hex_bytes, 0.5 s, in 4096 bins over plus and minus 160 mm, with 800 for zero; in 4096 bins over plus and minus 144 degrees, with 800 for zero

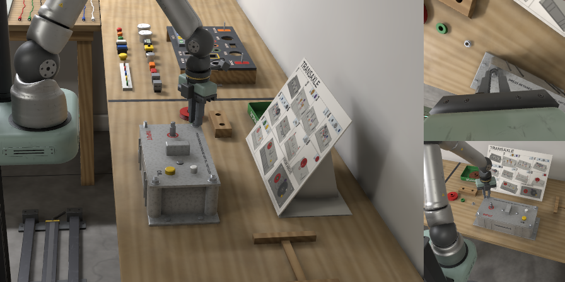R 4 839 1759, 0 100 0, 66 0 -76, 16. Camera 957, 3 46 89, 100 -6 0

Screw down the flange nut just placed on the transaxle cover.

800800804801801789C18
